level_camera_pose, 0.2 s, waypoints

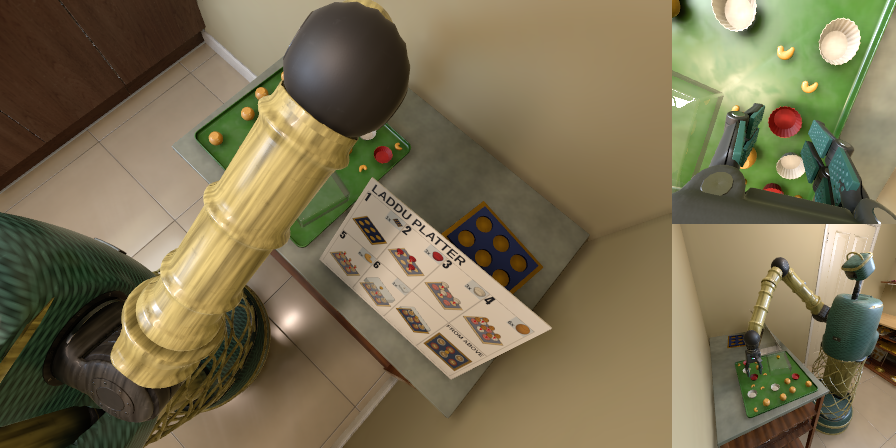R 47 864 570, 0 100 0, 76 0 65, 60. Base. Camera 930, 4 96 28, 100 -4 0
R512716393500600500576500565060 B500500500

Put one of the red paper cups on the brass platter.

R512722393500600500576500565060
